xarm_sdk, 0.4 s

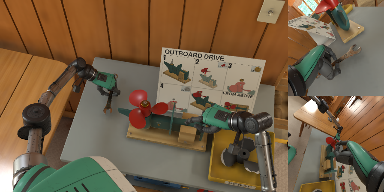R 480 -166 343, 2 17 -99, 15 97 17, 0, tips 32 78 94, 29 109 122, 6 41 64, -10 38 59, -22 37 55. L 622 287 38, 4 -17 -98, -25 95 -18, 5, tips 19 -32 107, 19 -59 109, 6 -45 63, -11 -43 56, -22 -42 51. Base. Camera -72 -208 1417, 47 22 -86, 42 -91 -1
right.set_servo_cartesian([479.8, -166.5, 343.2, 170.4, -0.2, 171.4])
right.set_gripper_position(0)
right.move_thumb(32.4, 77.9, 94.0)
right.move_index(28.6, 109.5, 121.9)
right.move_middle(5.7, 40.6, 64.1)
right.move_ring(-10.0, 37.9, 59.1)
right.move_little(-21.8, 37.4, 54.7)
left.set_servo_cartesian([621.7, 286.8, 38.4, -169.8, -0.6, -165.1])
left.set_gripper_position(42)
left.move_thumb(18.6, -31.8, 107.1)
left.move_index(18.6, -58.7, 109.0)
left.move_middle(6.2, -44.6, 62.9)
left.move_ring(-10.5, -43.1, 56.0)
left.move_little(-22.2, -42.1, 50.6)
base.move(0.0, 0.0, 0.0)

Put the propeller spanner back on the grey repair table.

right.set_servo_cartesian([479.7, -166.7, 343.1, 170.3, -0.3, 171.4])
right.set_gripper_position(4)
right.move_thumb(33.2, 78.1, 94.1)
right.move_index(28.6, 109.4, 121.9)
right.move_middle(5.7, 40.6, 64.0)
right.move_ring(-10.0, 38.1, 59.0)
right.move_little(-21.5, 37.5, 55.4)
left.set_servo_cartesian([621.8, 286.7, 0.7, -170.0, -0.4, -165.0])
left.set_gripper_position(0)
left.move_thumb(17.1, -34.4, 105.2)
left.move_index(20.0, -50.1, 104.0)
left.move_middle(6.2, -44.7, 63.0)
left.move_ring(-10.8, -43.3, 56.0)
left.move_little(-21.6, -41.7, 50.9)
